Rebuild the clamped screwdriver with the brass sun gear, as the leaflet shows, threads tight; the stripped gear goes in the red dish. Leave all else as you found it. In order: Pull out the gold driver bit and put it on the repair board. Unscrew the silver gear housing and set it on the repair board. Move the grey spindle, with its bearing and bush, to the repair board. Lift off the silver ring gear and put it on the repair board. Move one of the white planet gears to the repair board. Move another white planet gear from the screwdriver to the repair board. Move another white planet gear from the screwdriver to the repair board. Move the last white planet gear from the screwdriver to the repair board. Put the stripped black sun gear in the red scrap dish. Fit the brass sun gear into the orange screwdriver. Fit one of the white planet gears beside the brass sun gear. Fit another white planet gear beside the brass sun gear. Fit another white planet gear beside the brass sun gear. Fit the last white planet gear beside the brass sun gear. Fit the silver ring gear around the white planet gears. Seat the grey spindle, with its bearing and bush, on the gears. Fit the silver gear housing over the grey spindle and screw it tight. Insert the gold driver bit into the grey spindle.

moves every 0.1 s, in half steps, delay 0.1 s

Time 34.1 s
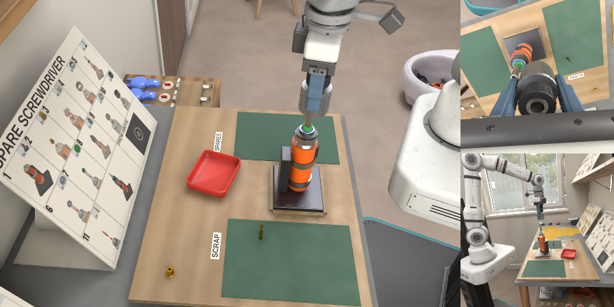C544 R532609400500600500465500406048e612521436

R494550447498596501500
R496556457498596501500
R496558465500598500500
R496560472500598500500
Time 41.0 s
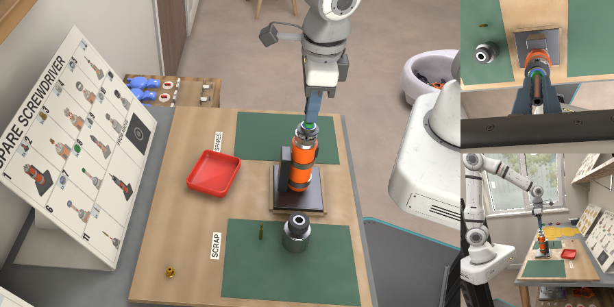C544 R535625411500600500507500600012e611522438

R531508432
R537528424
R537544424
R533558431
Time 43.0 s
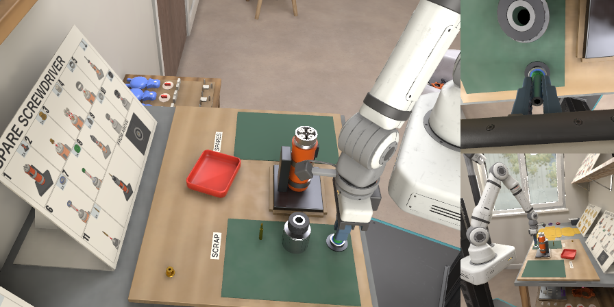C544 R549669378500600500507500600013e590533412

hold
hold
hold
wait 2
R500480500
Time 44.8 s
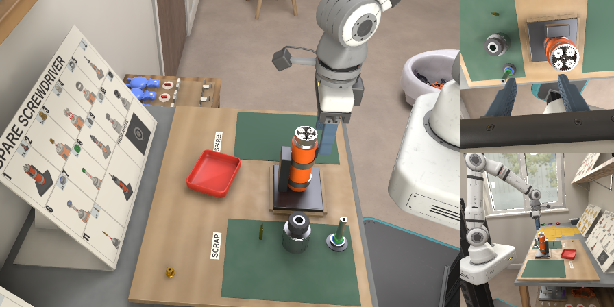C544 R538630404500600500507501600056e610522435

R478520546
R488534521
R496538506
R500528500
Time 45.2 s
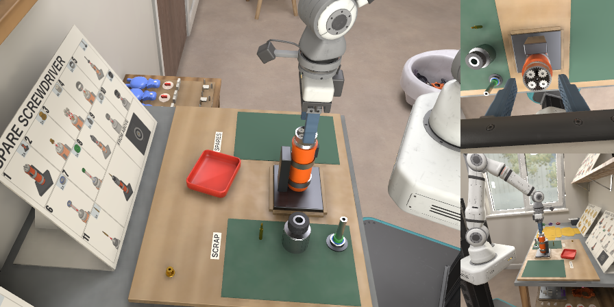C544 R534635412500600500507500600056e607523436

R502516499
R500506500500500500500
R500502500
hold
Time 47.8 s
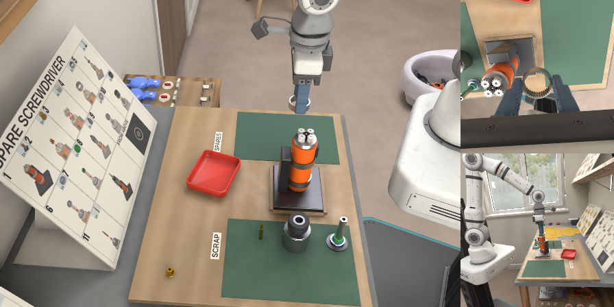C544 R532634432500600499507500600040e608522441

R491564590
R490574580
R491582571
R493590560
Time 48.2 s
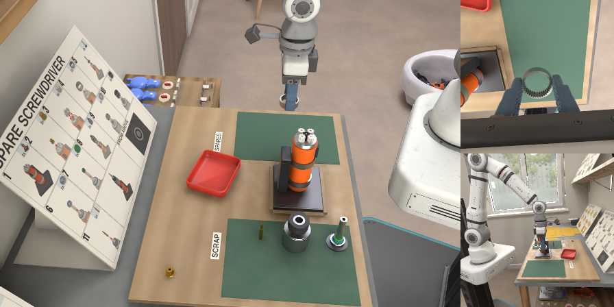C544 R530649451500600500507500600040e598525445

R497596546
R497590529
R499576515
R500554506
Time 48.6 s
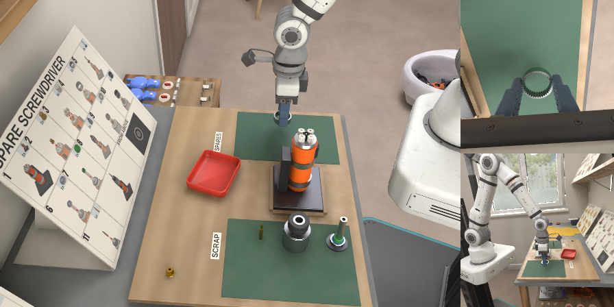C544 R530668459500600500507500600040e582531451

R501534502
R500518500
R502510499
R499504498
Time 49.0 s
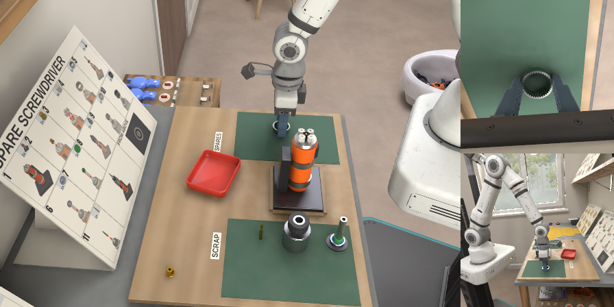C544 R530675460500600500507500600040e575536452

hold
R500502500
hold
R500502500500500500516
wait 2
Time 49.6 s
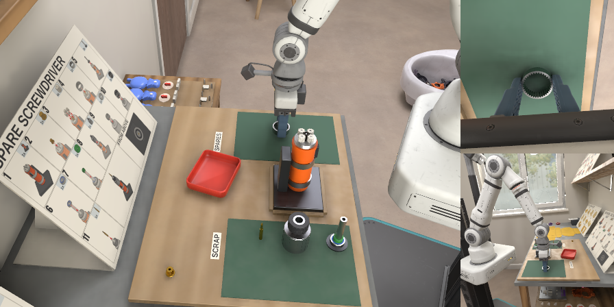C544 R530675460500600500507500600040e575536452

hold
hold
hold
R500482500
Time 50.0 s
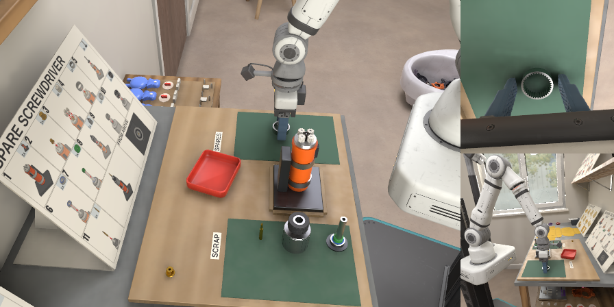C544 R530676460500600500507500600056e574536452

R500462500500498500493
R501440496500492500500
R500424489500484500486
R500410477500476500500
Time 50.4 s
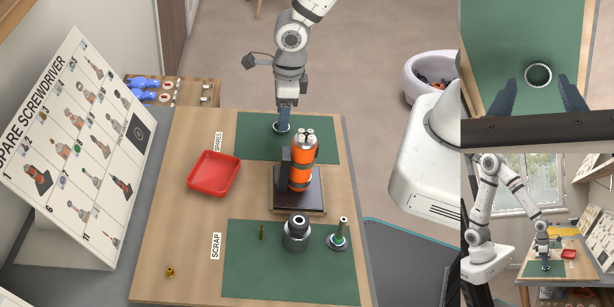C544 R530666459500600500502500600051e581532451

R502402463500470500488
R502406446500466500500
R502416434500462500493
R502428421499460498500
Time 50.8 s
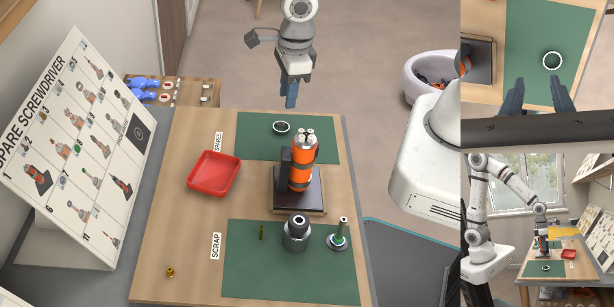C544 R530645450499600501479499598030e597525446

R502438410499460498493
R503452401498462501500
R504464397498464501500
R501476396499466498500
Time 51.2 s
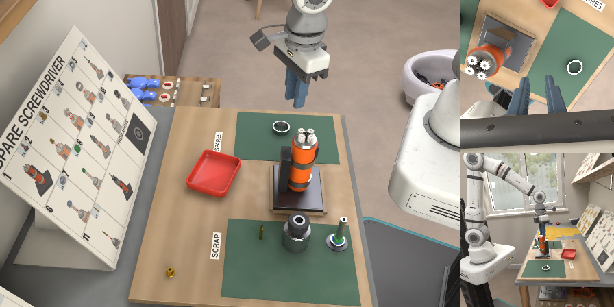C544 R530633430499600501451499587020e606522441

R503490399499472498500
R502506421497480499500
R501520449498486501500
R500530475
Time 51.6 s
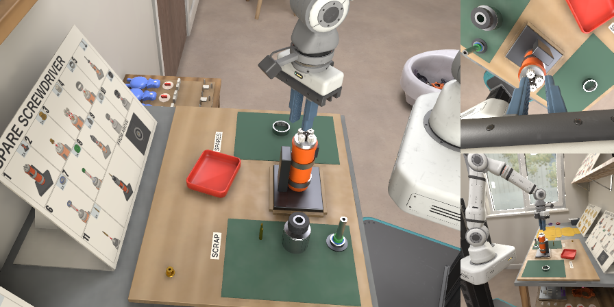C544 R531631411500600501436499577020e606523436

R501534491
R500526500
R500514500500500500480
R500506500
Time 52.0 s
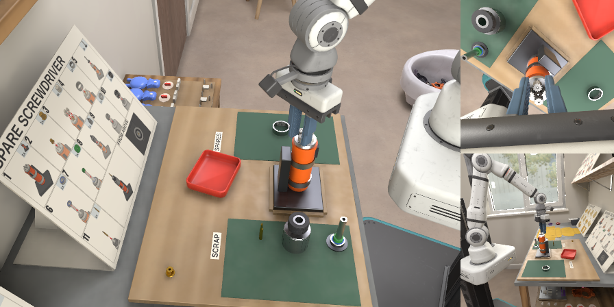C544 R530637409500600500434499575020e602524434

hold
hold
hold
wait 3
R500484500
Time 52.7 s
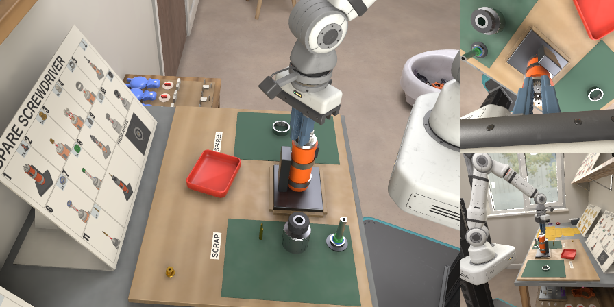C544 R530638409500600500434499575010e601524434

R501468502
R498462511
R492468524
R482486545
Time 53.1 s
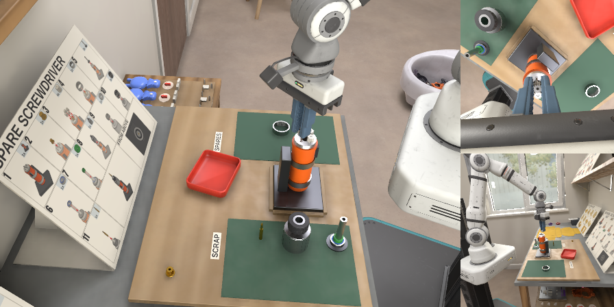C544 R530632410499600500434499575010e604523435

R478508565
R474530577
R473546580500500500500
R475560574
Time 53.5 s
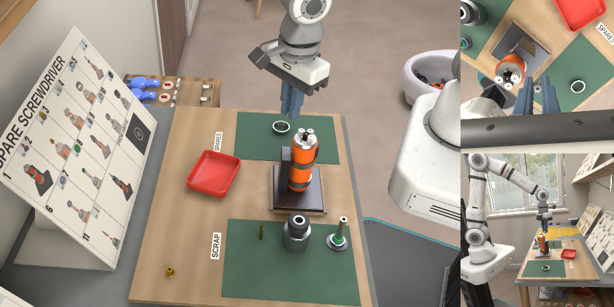C544 R526633423500600500434500575010e602524438

R478568569
R480576562
R483584553
R487590541
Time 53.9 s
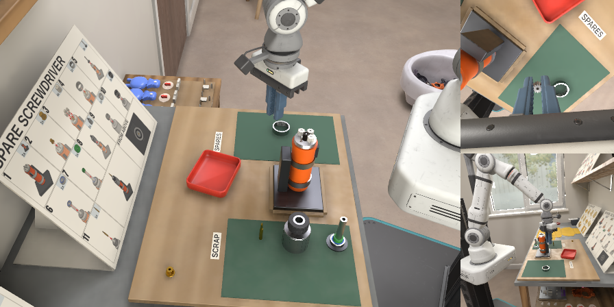C544 R521648438500600500434500575010e590527442

R490590531
R494580519
R497568510
R501548502
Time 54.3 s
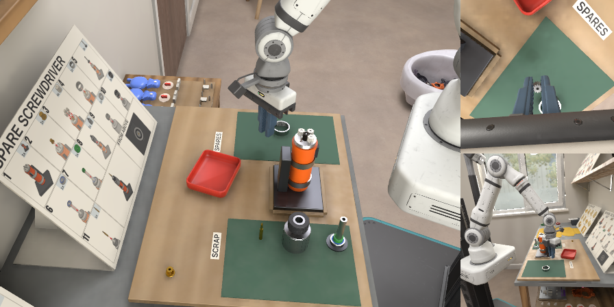C544 R519667445500600500434500575010e576535444

R502532499
R502518499
R500510500
R500504500
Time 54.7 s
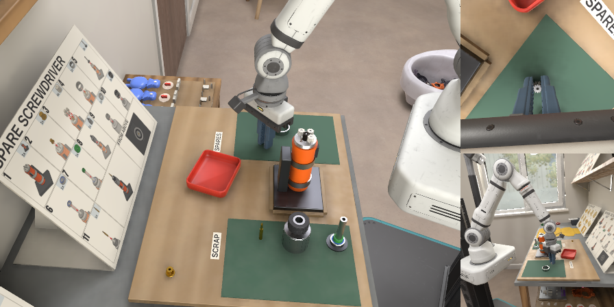C544 R519675446500600500434500575010e570539444

hold
hold
R500504500500500500510
hold
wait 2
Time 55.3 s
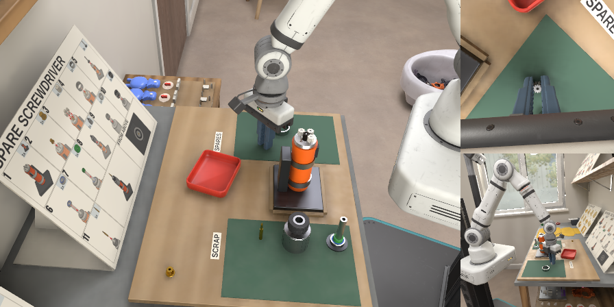C544 R519675446500600500434500575010e569539444

hold
hold
hold
hold
R500484500
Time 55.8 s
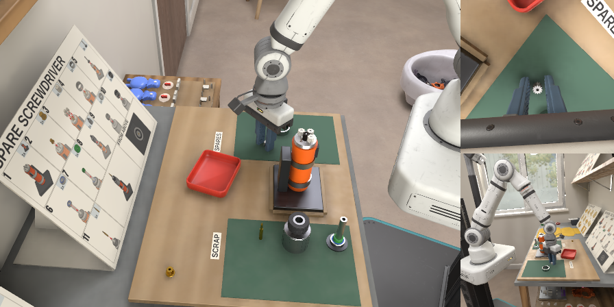C544 R519676446500600500434500575020e569539444

R500468500
R501450497
R502438495
R507422489
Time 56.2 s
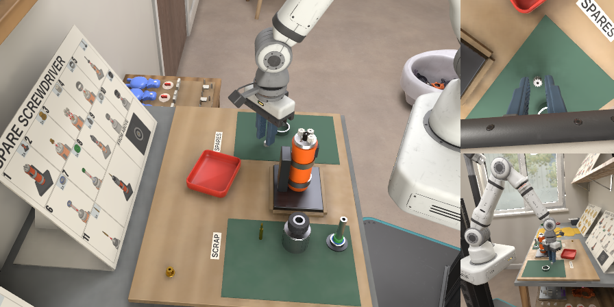C544 R519670446500600500434500575020e574536444

R511412483
R517410475
R520414467
R526420455
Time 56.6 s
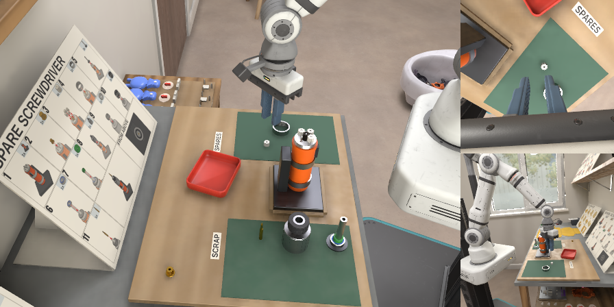C544 R521651442499600500434499575020e588528443

R532428446
R538440440
R541450435
R543466430
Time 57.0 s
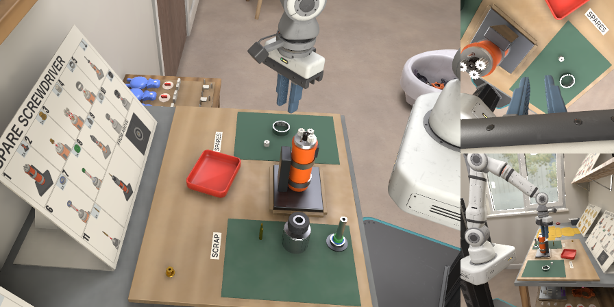C544 R528635431499600501434499575020e604523440

R542484432
R531504449
R518518468
R509528484
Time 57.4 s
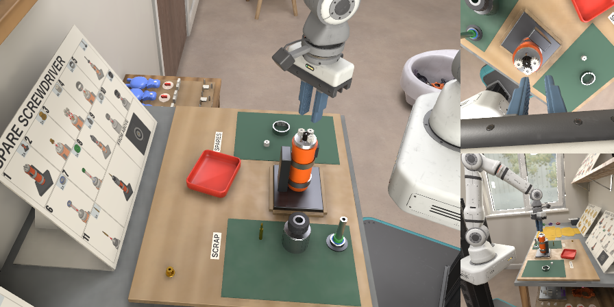C544 R536631417499600501434499575020e611522438

R504532494
R500524500
R499514503
R500506500
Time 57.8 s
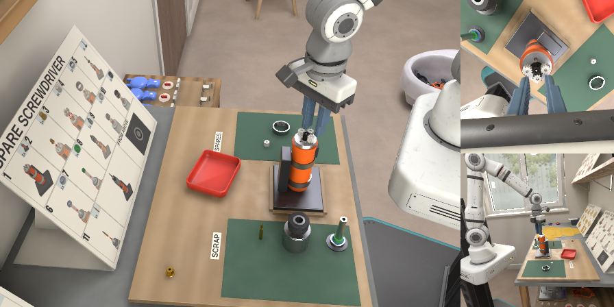C544 R537637415500600500434500575020e608522437

hold
R500500500
R501500502500500500480
hold
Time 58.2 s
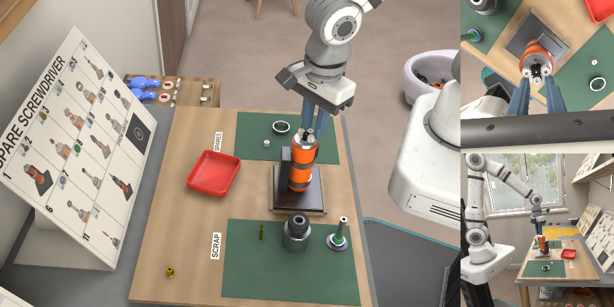C544 R537638415500600500434500575020e608522437

hold
hold
hold
hold
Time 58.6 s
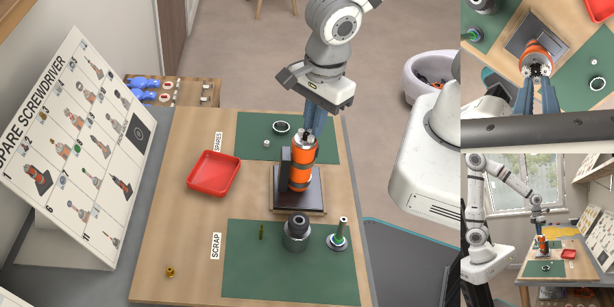C544 R537638415500600500434500575010e608522437

R500484500
R499468503
R497466516
R493476534
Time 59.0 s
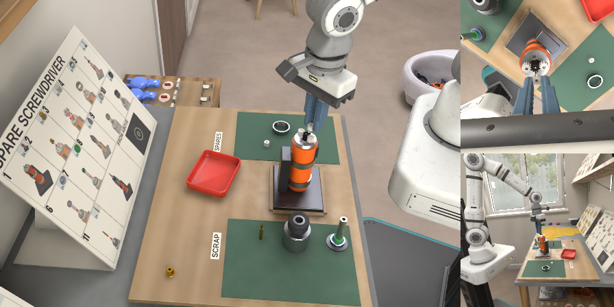C544 R537634416500600500434500575010e610522438

R487496560
R482520583
R482546587
R482566583
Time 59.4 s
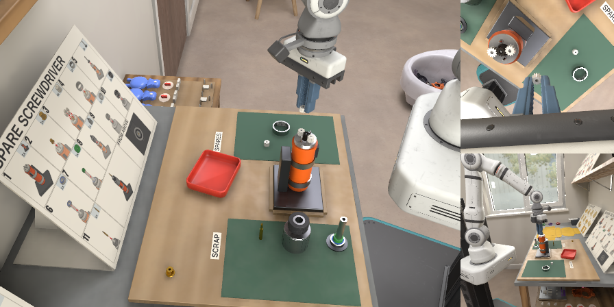C544 R534635430500600499434500575010e610522440

R486582569
R488592555
R493600541
R495602529
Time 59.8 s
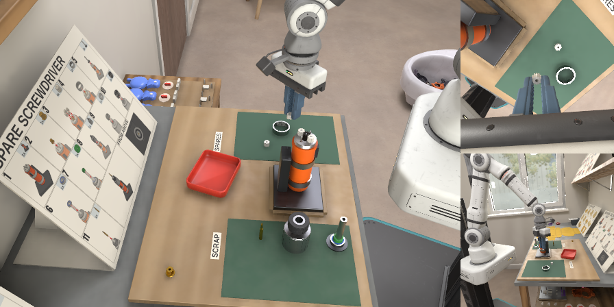C544 R532653444500600500434500575010e597525443

R497592516
R498576507
R501554502
R503534501
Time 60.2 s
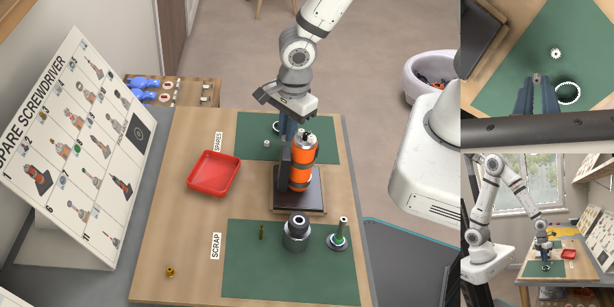C544 R531672447500600500434500575010e580532445

R502520499
R500510500
R500504500
hold
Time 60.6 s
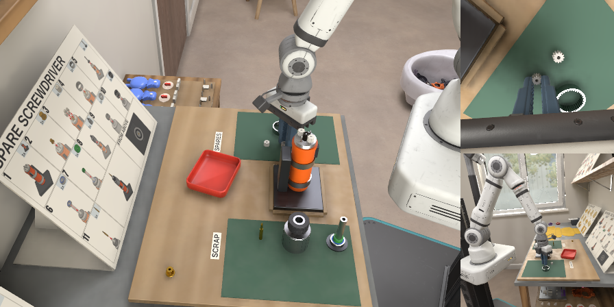C544 R531675447500600500434500575010e575535445

hold
R500504500500500500510
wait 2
R500500500
hold
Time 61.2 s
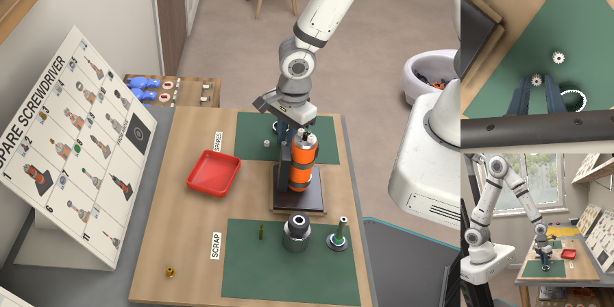C544 R531676447500600500434500575020e575535445

hold
hold
R500484500
R500468500500504500500
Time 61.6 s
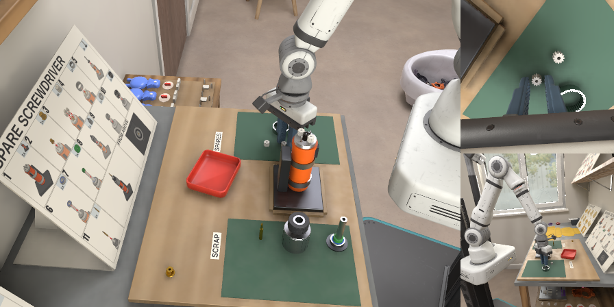C544 R531676447500600500434500575020e575535445

R501446497500518500500
R500428494500538500500
R500410487500560500500
R500400477499576498500
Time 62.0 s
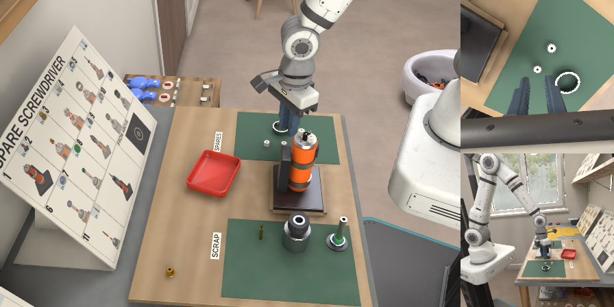C544 R531662446499600500451500587020e585530445

R500400464499586498500
R500406451499592498500
R501416436500594500500
R501426423500594500500
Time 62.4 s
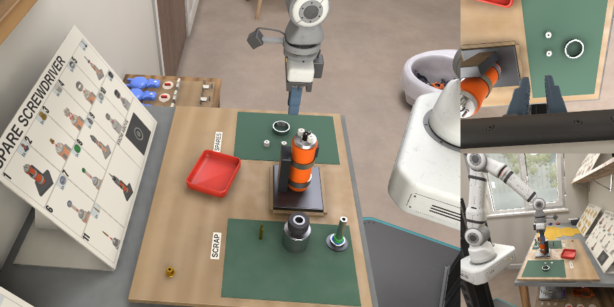C544 R531641437500600500515500599020e601524442

R500446415499584498500
R499466413497572499500
R499494430497552499500
R501516453500534500500
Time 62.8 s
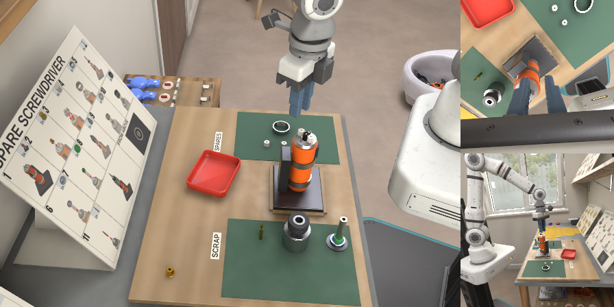C544 R531631419500600500568500574020e608522439

R500530477500516500500
R500532494
R500526500
R500516500498500501480
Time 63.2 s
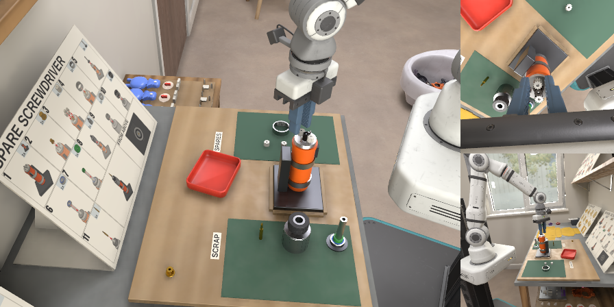C544 R531637415500600501575500566020e604523436

hold
hold
hold
hold
hold
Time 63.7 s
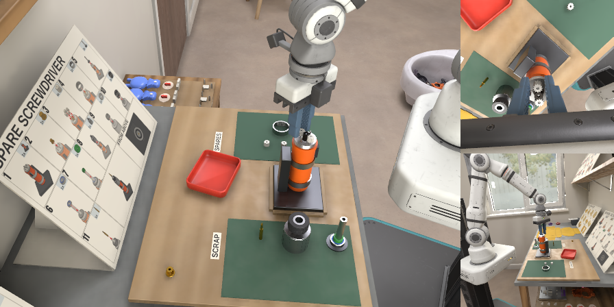C544 R531638415500600500575500566020e603524436

hold
hold
hold
hold
R500484500
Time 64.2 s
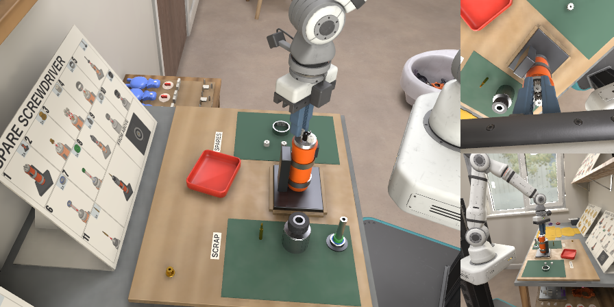C544 R531638415500600500575500566010e603524436

R501468502
R503466514
R506476530
R515498554
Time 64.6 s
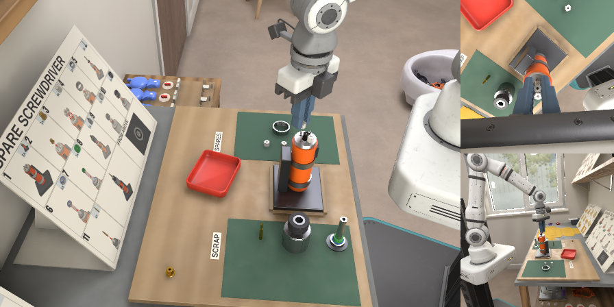C544 R531633416500600500575500566010e606523437

R520522574
R521548577
R519568572
R516584558
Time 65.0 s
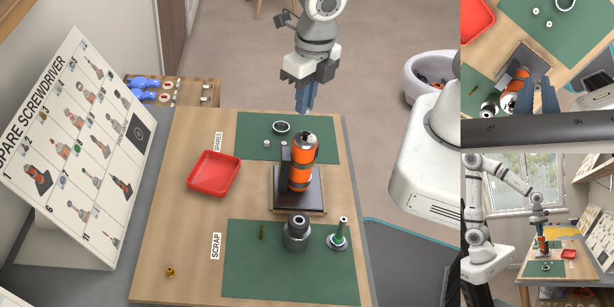C544 R535637430500600499575501566010e608522441

R514592546
R509598533
R505598521
R503586514
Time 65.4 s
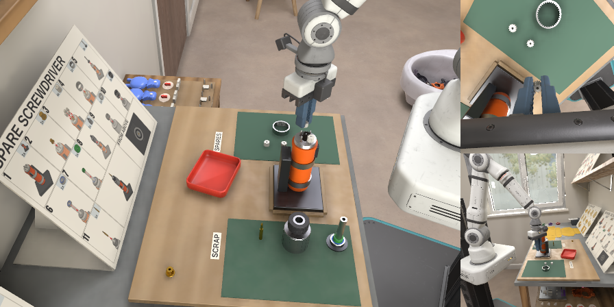C544 R538657441500600499575500566010e596525443

R502570506
R503550501
R500532500
R500518500
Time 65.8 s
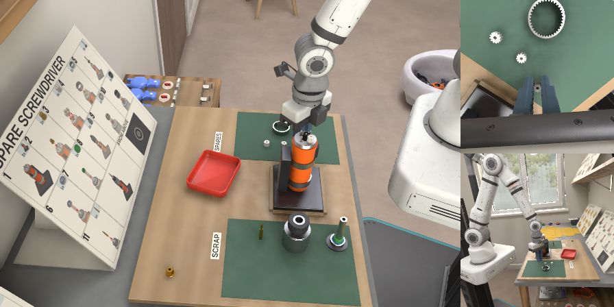C544 R539673442500600500575500566010e581531443

R500510500
R500504500
hold
hold
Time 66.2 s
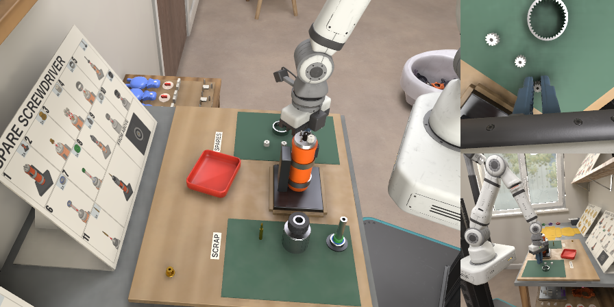C544 R539675443500600500575500566010e579533443

R500502500502500499510
hold
hold
hold
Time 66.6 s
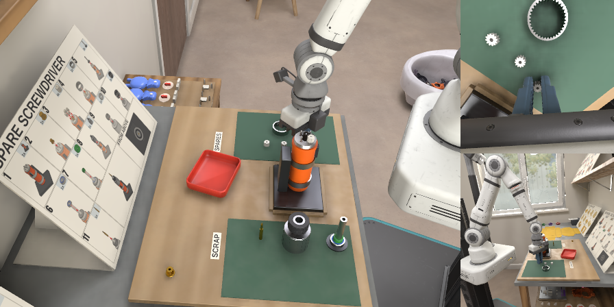C544 R539676443500600500575500566015e579533443

hold
hold
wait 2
R500486500
R500468500
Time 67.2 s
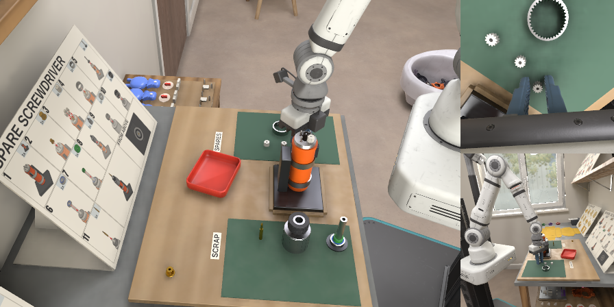C544 R539676443500600500575500566020e578533443

R501450497498500501500
R501438497
R500422494
R499410485
